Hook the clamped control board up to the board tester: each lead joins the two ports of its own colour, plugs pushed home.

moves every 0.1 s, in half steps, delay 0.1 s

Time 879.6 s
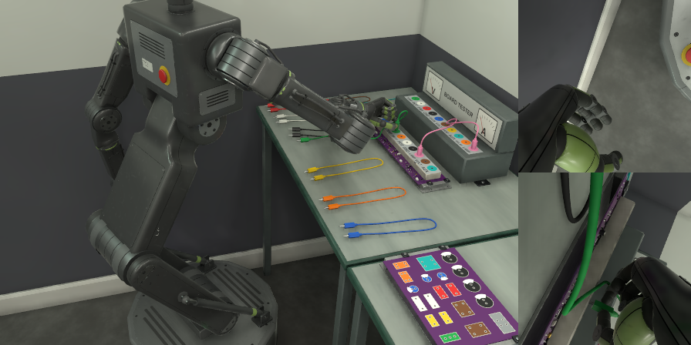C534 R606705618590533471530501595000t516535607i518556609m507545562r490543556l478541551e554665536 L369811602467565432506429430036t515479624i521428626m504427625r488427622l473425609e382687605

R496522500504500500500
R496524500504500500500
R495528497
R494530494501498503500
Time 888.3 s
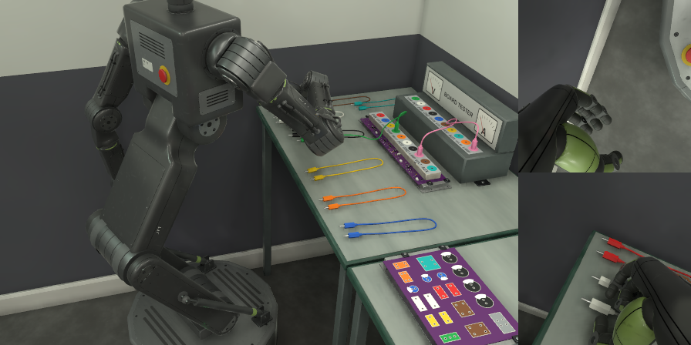C534 R518719650471596496482499598012t517528606i518566607m507543574r490540566l478539560e539678554 L368811602467565431506429430036t515479624i521428626m504427625r488427622l473425609e382687605

Ri500500501
hold
hold
R500516496i499500502
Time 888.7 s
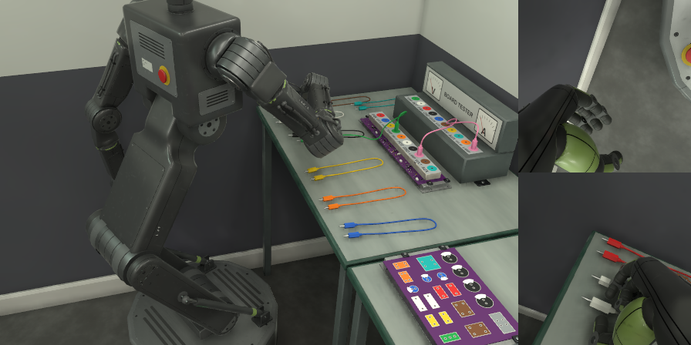C534 R518719650471596497482498598011t517528606i518565606m507543574r490540566l478539560e539678553 L368811602467565432506429430036t515479624i521428626m504427625r488427622l473425609e382687605

hold
Ri499502503
Ri499503503
Ri499504503
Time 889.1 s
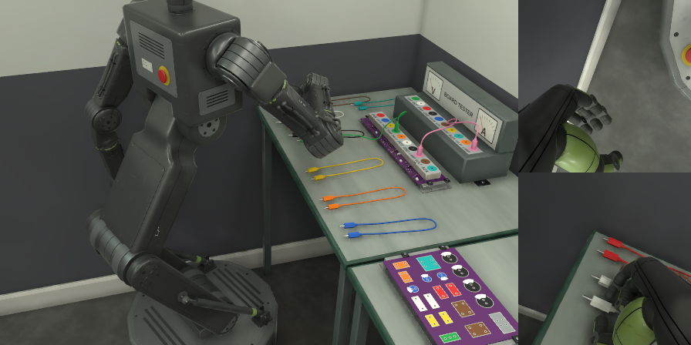C534 R518719650471596497482497598010t517528606i518563608m507543574r490540566l478539560e539678553 L368811602467565432506429430036t515479624i521428626m504427625r488427622l473425609e382687605

hold
Ri499505502
hold
R500506500i499506502
R500494500
R511478505i499505502
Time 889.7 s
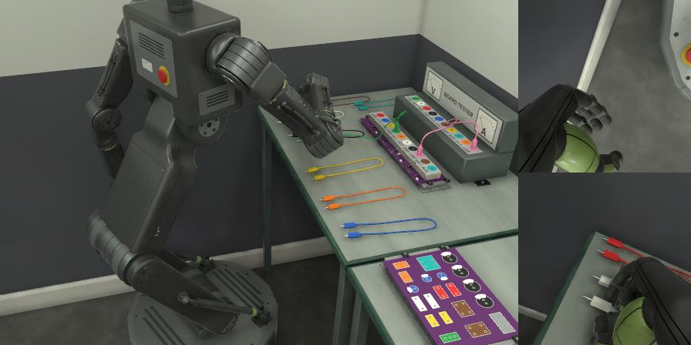C534 R518719649471596497482498598012t517528606i517567608m507543574r490540566l478539560e539678553 L368811602467565432506429430036t515479624i521428626m504427625r488427622l473425609e382687605

R526464512496498500500i499502501
R534464517497496501500i500498499
R537472516500496500500i501496498
R524484511
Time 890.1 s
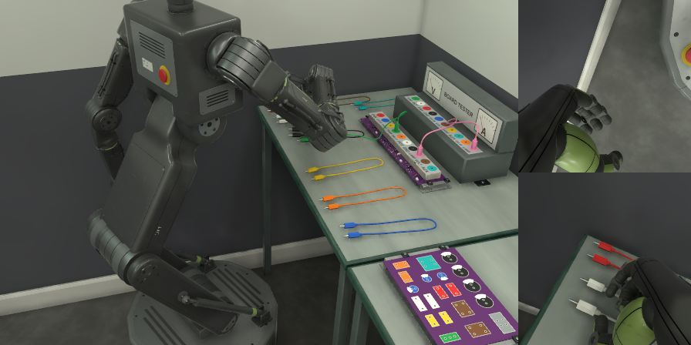C534 R523713652471596494480500598013t517528606i517568609m507543574r490540566l478539560e542674557 L368811602467565431506429430036t515479624i521428626m504427625r488427622l473425609e381687605

R511492505
hold
R501498498
R499500497
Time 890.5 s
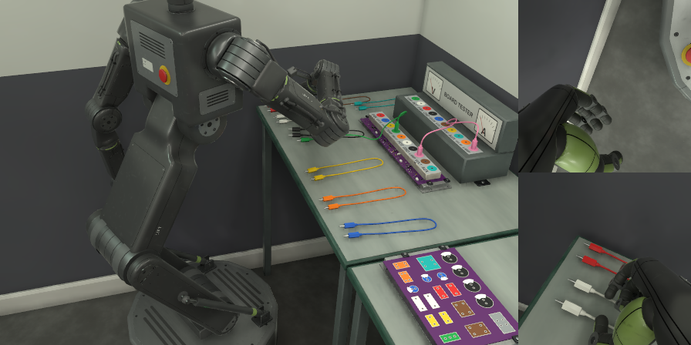C534 R526712653472596494480500598012t517528606i518566608m507543574r490540566l478539560e542673558 L368811602467565431506429430036t515479624i521428626m504427625r488427622l473425609e382687605

R492508495
R480516490500502500500
R471522486500504500500
R469524485500504500500
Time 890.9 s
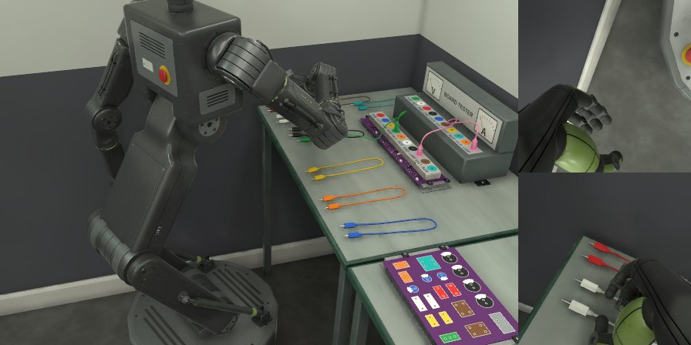C534 R522715652471596494481500598012t517528606i518566608m507543574r490540566l478539560e541675556 L369811602467565431506429430036t515479624i521428626m504427625r488427622l473425609e382687605

R475526487
R485526490500502500500
R493522493
R499518494
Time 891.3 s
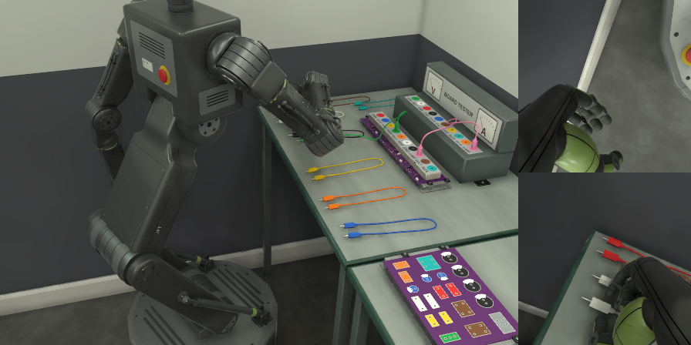C534 R518720649471596495483500599012t517528606i518566608m507543574r490540566l478539560e539678553 L368811602467565431506429430036t515479624i521428626m504427625r488427622l473425609e382687605

R502512497
hold
hold
Rt500503500i500495500
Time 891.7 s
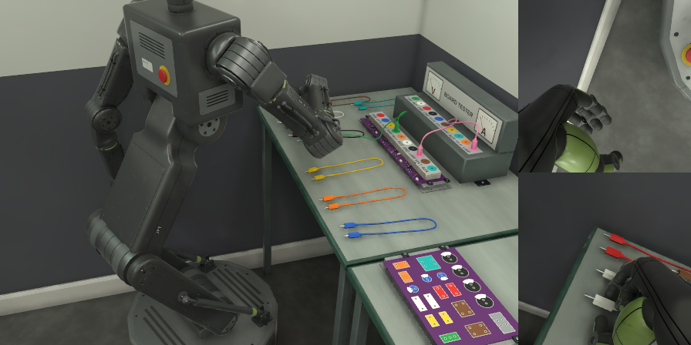C534 R518721649471596495483500599012t518528606i518566608m507543574r490540566l478539560e538679553 L368811602467565431506429430036t515479624i521428626m504427625r488427622l473425609e382687605

R501506498
Ri501495500
Rt500503500i501495500
R501506498
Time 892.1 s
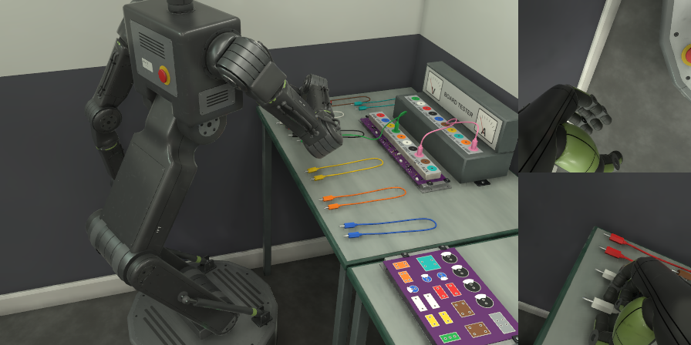C534 R518721649472596495483500599006t518531606i518560607m507543574r490540566l478539560e538679553 L368811602467565431506429430036t515479624i521428626m504427625r488427622l473425609e382687605

Rt499503501i500496501
Ri499500500
Rt500506497i501493496m500500498r500500499l501500498
Rt502513493i503487492m500500497r500500497
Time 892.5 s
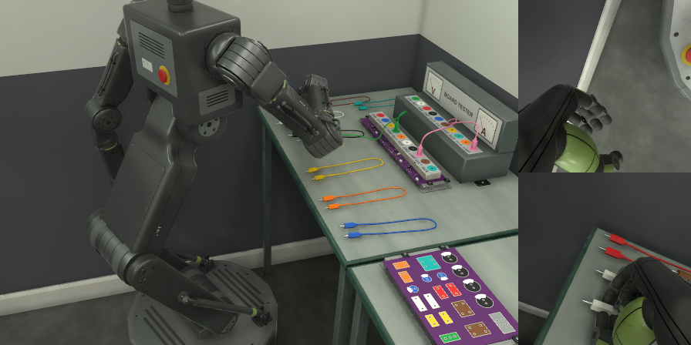C534 R518721649472596495483500599003t518533606i518558607m507543574r490540566l479539560e538679553 L368811602467565431506429430036t515479624i521428626m504427625r488427622l473425609e382687605

Rt502517490i504484489m500500497l501500497
R501506498t501516492i503485491m500500497r500500497
R501506498t501517492i503484491m500500497r500500497l501500497
Rm500500497r500500497
